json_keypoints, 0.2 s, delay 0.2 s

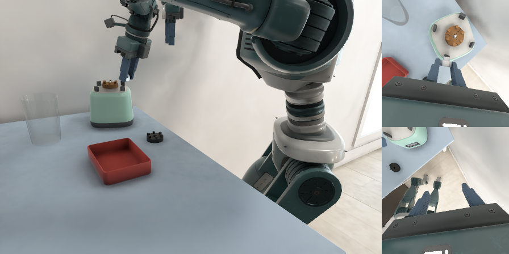R 417 -195 266, 0 0 -100, 40 -92 0, 77. L 493 17 170, 32 -9 -94, -20 -98 2, 27. Base. Camera 142 780 330, 17 -91 -37, -98 -20 4
{"right": {"points": [416.1, -195.1, 386.3, 397.0, -150.3, 266.3, 436.0, -239.5, 266.4]}, "left": {"points": [454.5, 27.3, 282.8, 487.8, -6.2, 170.0, 497.3, 39.5, 169.0]}, "base": [0.0, 0.0, 0.000]}

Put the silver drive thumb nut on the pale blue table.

{"right": {"points": [416.0, -194.8, 386.1, 397.0, -150.1, 266.1, 436.0, -239.3, 266.2]}, "left": {"points": [467.8, 58.0, 280.0, 489.9, 31.1, 164.7, 489.2, 50.9, 161.7]}, "base": [-0.1, 0.1, 0.000]}
